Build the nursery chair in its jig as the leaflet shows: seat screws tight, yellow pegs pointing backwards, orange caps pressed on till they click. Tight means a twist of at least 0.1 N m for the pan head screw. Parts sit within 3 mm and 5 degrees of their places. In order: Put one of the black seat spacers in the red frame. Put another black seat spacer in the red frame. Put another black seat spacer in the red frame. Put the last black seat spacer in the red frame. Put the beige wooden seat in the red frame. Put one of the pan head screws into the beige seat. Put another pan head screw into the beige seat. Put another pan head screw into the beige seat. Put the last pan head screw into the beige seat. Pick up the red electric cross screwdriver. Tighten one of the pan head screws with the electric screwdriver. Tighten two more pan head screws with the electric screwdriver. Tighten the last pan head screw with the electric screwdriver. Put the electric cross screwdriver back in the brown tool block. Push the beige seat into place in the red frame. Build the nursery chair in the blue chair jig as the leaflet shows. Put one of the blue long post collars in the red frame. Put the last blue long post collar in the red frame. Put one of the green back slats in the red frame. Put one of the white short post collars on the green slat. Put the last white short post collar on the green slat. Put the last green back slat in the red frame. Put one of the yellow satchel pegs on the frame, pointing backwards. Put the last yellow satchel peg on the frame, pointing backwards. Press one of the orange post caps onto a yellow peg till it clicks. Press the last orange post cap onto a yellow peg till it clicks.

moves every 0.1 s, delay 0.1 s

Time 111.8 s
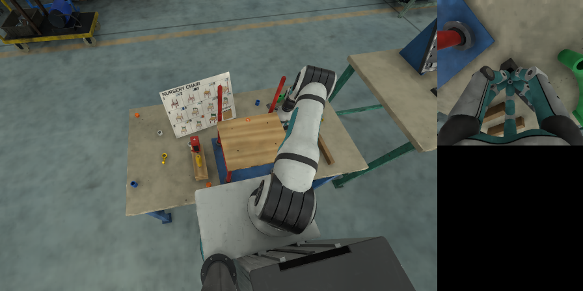C562 R594742420499600500598501519013t500485646i514495645m508512645r492512645l487496645e571602357 E488562

Rt500505500i497501501m498497501r502497501l504501501
Rt500505500i496501500m498497500r503496500l505502500
Rt500505500i496502500m497496500r503496500l505502500
Rt500500499i495502500m500499500r501499500l507502501
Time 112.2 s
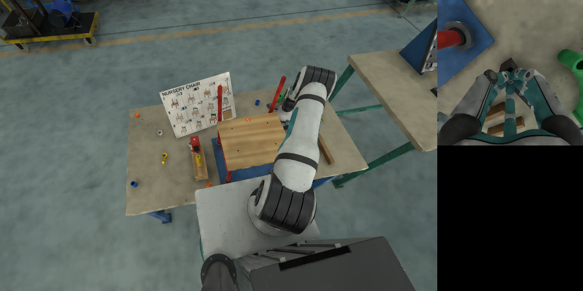C562 R594742420499600500598501519009t500489648i513496647m508511647r493510647l489496648e571602358 E488562

Rt500503498i497501499m498497498r503497498l504501498
Rt500507496i492502495m494492494r506492494l508502494
Rt500509496i490503493m492490493r507490493l510503492
Rm494492494
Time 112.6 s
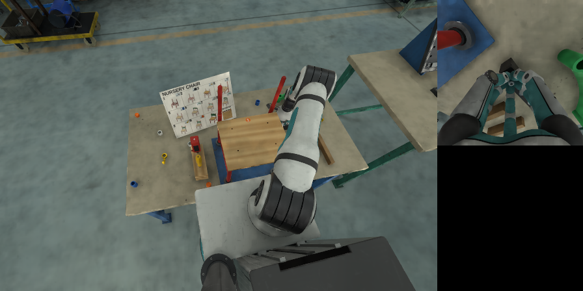C562 R594742420499600500598501519002t500492646i509497646m506508646r495507646l493498646e571602358 E488562

R500498499m496494496
hold
R500497499
R500491499i494503497
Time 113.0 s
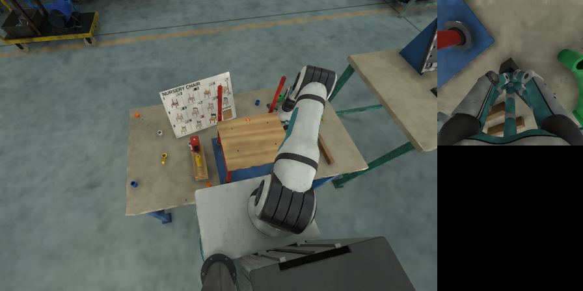C562 R594742420499600500598501519001t500492646i508497645m505507645r496507645l492498646e571602357 E488562

R500482498
R503471492
R506462485i494503496
R510456479
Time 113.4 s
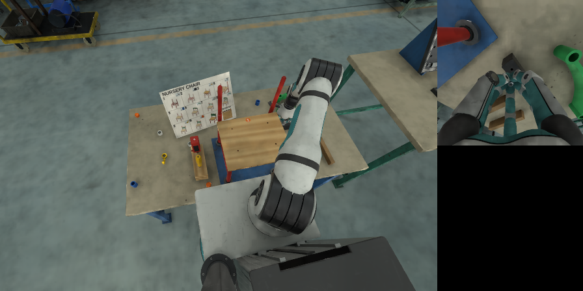C562 R595733418500600500598500519001t500492646i509497646m505507645r496507645l493498646e571595356 E488562

R512455475l508503495
R512455473500498500500
R512456472500495500500
R510456471499494500500
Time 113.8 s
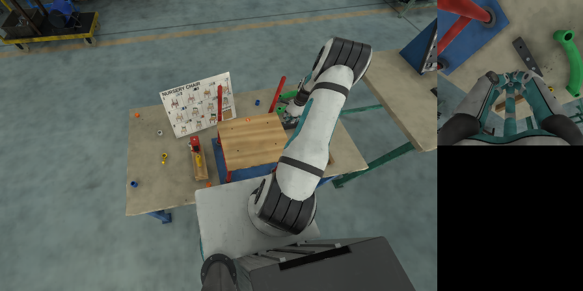C562 R600713408500600501598500521001t500492646i509497645m505507645r496507645l493498646e572576348 E488562

R507456470499494500500
R500456470499493500500
R493457470499492500500
R482460471499492500500
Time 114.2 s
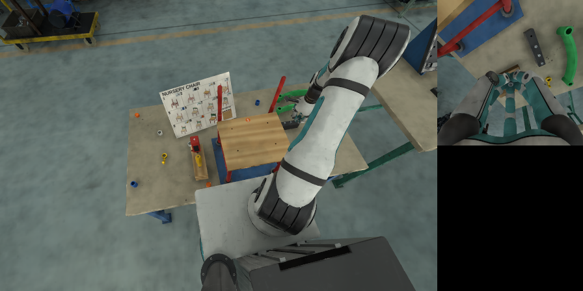C562 R602695395500600501595500531001t500492646i509497645m505507645r496507645l493498646e571558336 E488562

R472465473500492500500
R463470476500491500500
R458474479499491500500
R455478482499491500500t500506496i495503496m497494496r504494496l508504494
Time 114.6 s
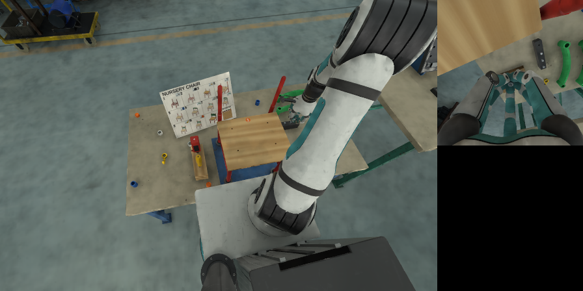C562 R590680384500600501590499543001t500492646i509497645m505507645r496507645l493498646e562543323 E488562

R453480485499491501500
R451482488499492501500
R450484490500492501500m496493496l506504496
R449488493500492501500
